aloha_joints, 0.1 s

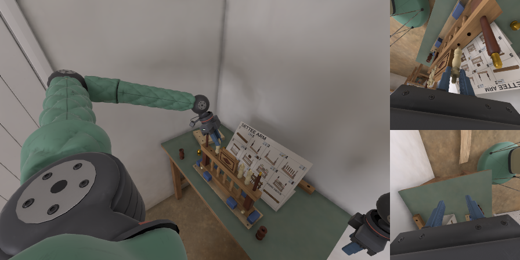R joints 94 43 -113 124 80 -71 -1, 600 -125 243, 0 0 -100, -99 12 0, 50. L joints 94 86 -110 120 106 -53 -48, 601 431 298, 16 -50 -85, 95 30 0, 20. Torso joints 821. Base. Camera 120 68 833, 53 59 -62, 74 -67 0
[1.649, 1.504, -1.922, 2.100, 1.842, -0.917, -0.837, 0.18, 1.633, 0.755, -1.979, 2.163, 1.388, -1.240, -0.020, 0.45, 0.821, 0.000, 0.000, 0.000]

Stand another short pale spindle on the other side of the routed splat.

[1.643, 1.506, -1.924, 2.098, 1.842, -0.912, -0.843, 0.00, 1.633, 0.755, -1.979, 2.162, 1.388, -1.241, -0.020, 0.45, 0.821, 0.000, 0.000, 0.000]
